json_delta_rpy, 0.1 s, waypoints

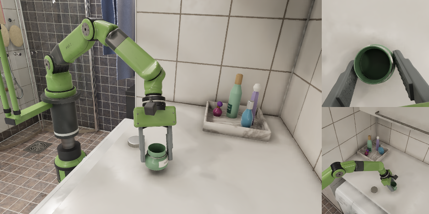R 550 -326 35, 22 -46 -86, -91 -42 -1, 60. Camera 661 -766 376, -22 90 -39, 97 26 5

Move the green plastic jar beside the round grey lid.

{"arm": {"position": {"x": -75.4, "y": 14.1, "z": -5.0}, "rotation": {"roll": 0.1, "pitch": 0.2, "yaw": -0.1}, "grip": 0.48}}
